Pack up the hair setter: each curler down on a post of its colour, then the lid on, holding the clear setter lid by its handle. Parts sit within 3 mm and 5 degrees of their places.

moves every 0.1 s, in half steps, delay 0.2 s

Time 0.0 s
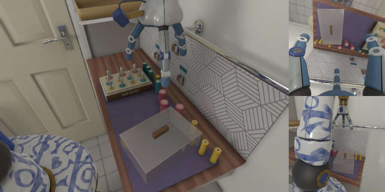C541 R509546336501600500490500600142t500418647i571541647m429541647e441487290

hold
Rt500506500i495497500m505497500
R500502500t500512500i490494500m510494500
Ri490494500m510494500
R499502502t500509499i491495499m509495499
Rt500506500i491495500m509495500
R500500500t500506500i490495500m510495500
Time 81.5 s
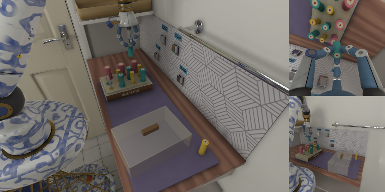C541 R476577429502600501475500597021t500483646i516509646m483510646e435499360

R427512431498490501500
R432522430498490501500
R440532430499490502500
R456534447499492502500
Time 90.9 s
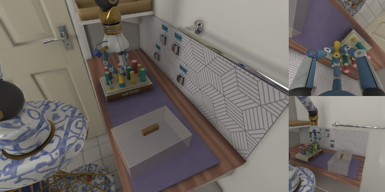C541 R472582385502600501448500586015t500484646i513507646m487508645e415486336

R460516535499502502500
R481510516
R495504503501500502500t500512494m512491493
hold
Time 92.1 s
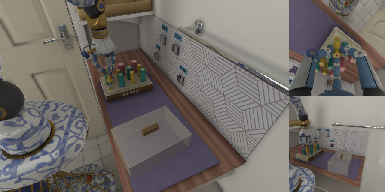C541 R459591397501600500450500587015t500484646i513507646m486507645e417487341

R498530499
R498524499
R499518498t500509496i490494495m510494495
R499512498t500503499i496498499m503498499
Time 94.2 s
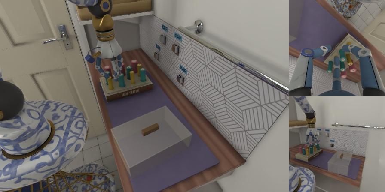C541 R471586378501600501451499587034t500475646i522513646m478512646e413485334

R557508412
R558510414
R558514414
R558516414
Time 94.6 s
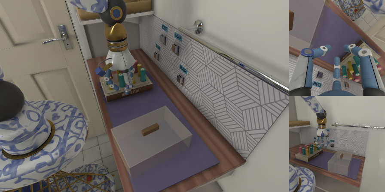C541 R481587360501600501451500587035t500475646i522513646m478512646e415486332

R558518414
R558520414
R551520427498502499500
R535518447
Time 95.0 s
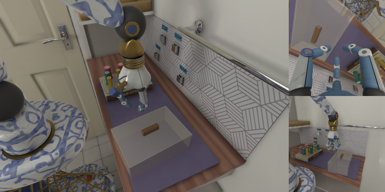C541 R495590339500600500451500587035t500475646i522513646m478512646e427488328

R521512468
R508506486
hold
hold
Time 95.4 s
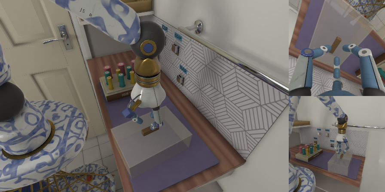C541 R502594329500600500452500588035t500475646i522513646m478512646e432490327

hold
hold
R499512502
R499524502
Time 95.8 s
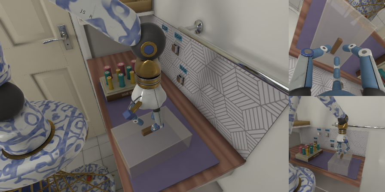C541 R502594329500600499452501588035t500475646i522513646m478512646e432490326

R500532500
R500532500t500502500i498499500m501500500
R500524500t500507500i493496500m506497500
R500512500t500511500i490494500m509495500
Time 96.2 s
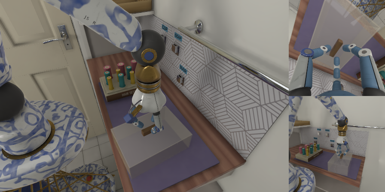C541 R502599329500600499452501588035t500475646i522513646m478512646e435492326

R500504500t500511500i490494500m509495500
R501502498t500500499i497498498m502499499
Rt500508494i487491491m513492492
Rt500518488i476484481m523485482
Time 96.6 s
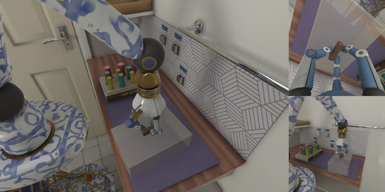C541 R502602329501600499452501588022t500482647i516511648m483511647e436492326

Rt500522487i472482478m528483479
Ri476483481m523484483
R500494500t500523487i478482483m519483485
R500478500i482482485m515483487
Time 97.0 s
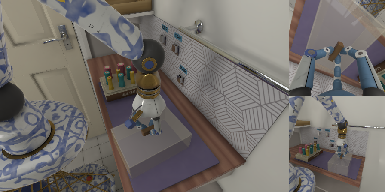C541 R502602329500600499452501588012t500483644i508509643m492509642e436492326

R499458504t500524486i483482485m514482487
R493434517501502498500
R487416534i484481485m514482487
R480416553500504500500
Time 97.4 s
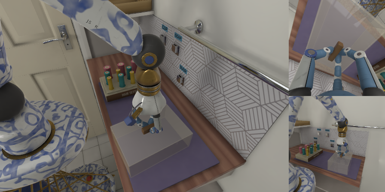C541 R502597329501600499452501588011t500483645i507509643m493509642e431490327

R475432570t500524486i485480485m513482487
R472446580501502502500
R469454585502504501500
R468462589i486480486m512481488
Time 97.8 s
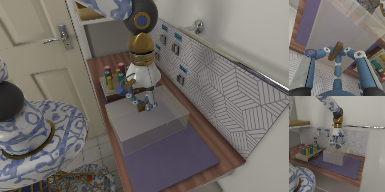C541 R498582340501600499454501589010t500483645i507509643m493508642e424487329

R468468589500502500500
R468472589500502500500i487479486m511481488
R465476590501504502500
R467478593502504501500
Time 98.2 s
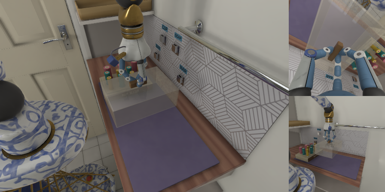C541 R491574361501600499456501590010t500482645i507508643m492508643e418486333

R467482593t500525485i488479487m510481489
R467484593500502500500
R465486592502504501500i489479487m509480489
R467490593502504501500
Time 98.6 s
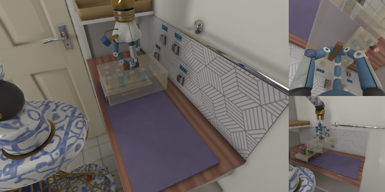C541 R484570381501600500458501591010t500482645i508508643m492508643e419487337

R467492591
R467496593500502500500t500526484i490479487m508480489
R468500589502504501500
R473506569i491478488m507480490
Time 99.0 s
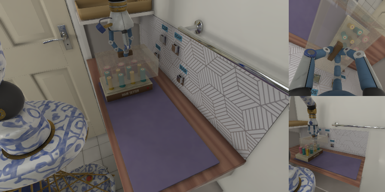C541 R477568402501600499460501592011t500482645i508507643m492507643e424489344

R481508547502502501500
R492504521
Ri492478488m506480490
R499496498
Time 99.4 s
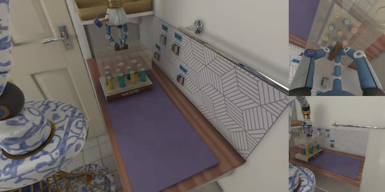C541 R472570415501600500462500593011t500481645i508507643m492507643e428492349

hold
hold
hold
R498508501499498498500
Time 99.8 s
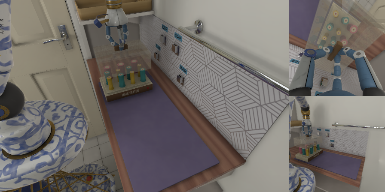C541 R472570415501600500462500593011t500481645i508507643m492507643e428491349

R495522503497498495500t500528483m505480491
R495536503497498495500
R498544501499498498500
R498548499
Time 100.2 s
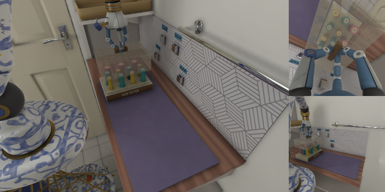C541 R472576416503600499461502592011t500481645i508507643m491507643e428492350

R498548499e505506514
R501538498t500528482i493479489
R501528498
R500512500
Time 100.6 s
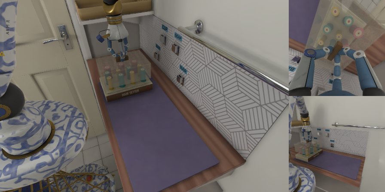C541 R472585416503600499461503592011t500481645i508507643m491507643e430493352

R498500499
hold
hold
R500496500
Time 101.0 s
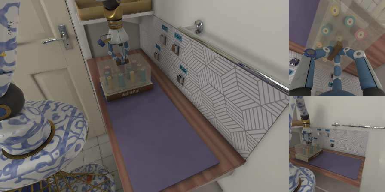C541 R472588416503600499461503592011t500481645i508507643m491507643e430494353

R500500500
R499504498502498499500
R499506498
R498506499
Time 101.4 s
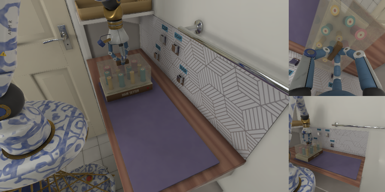C541 R472589416504600499461502592011t500481645i508507643m491507643e431494353

R500508500
R500508500
R501508498
R500508500
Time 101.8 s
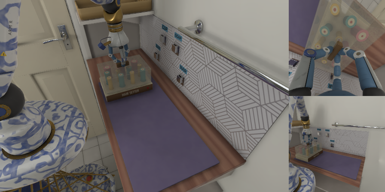C541 R472592416504600500460502592011t500481645i508507643m491507643e431494353

R498506499
R500496500
hold
hold
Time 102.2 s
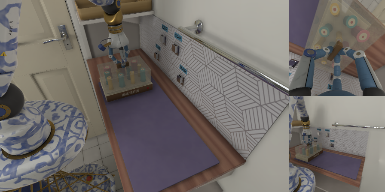C541 R472592416504600500460502592011t500481645i508507643m491506643e431494354

Rt500529482i494479490
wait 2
Rt500525484i491486491m505483492
R501498498t500511495i497494497m503495497
Rt500499500i501500500m499500500
Ri501500500m499500500
Rt500498500i502500500m498500500
Rt500498500i502500500m498500500
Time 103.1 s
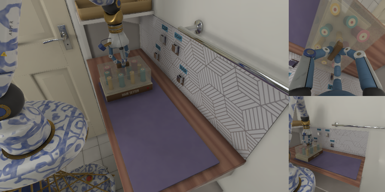C541 R472592416504600500460502592014t500479645i509509644m490508644e431494353

Rt500496500i505502500m495502500
R500496500t500494501i512504502m489504502
R500484500t500496501i515505503m488504503
R498470499i510503502m492503502
R491456495t500501500i504501501
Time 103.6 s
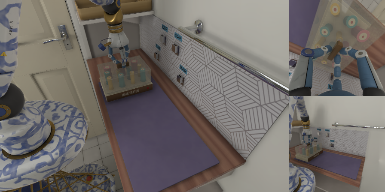C541 R472591416504600500460502592027t500474646i516511645m484510644e431494353

R484444491t500501500
R469436485
R456434480
R441446474
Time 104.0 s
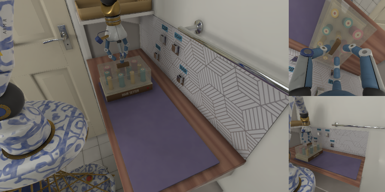C541 R470583415504600500460502592035t500474646i523513646m478512646e427492350

R435460472
R442474476
R458486480
R476494489
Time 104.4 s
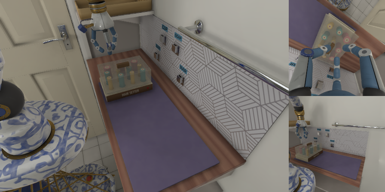C541 R456570410505600500460501592035t500474646i522513646m478513646e413486341

hold
hold
hold
hold
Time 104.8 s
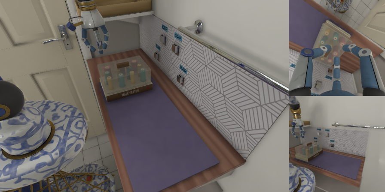C541 R452569408504600500460502592035t500474646i522513646m478513646e410486340

hold
hold
hold
hold
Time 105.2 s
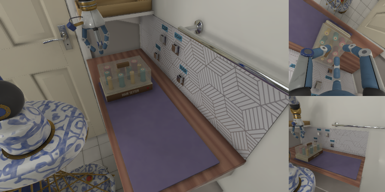C541 R452569408504600500460502592035t500474646i522513646m478513646e411486340

hold
hold
hold
hold
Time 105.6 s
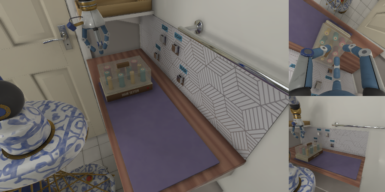C541 R452569408504600500460502592035t500474646i522513646m478513646e411486340

done
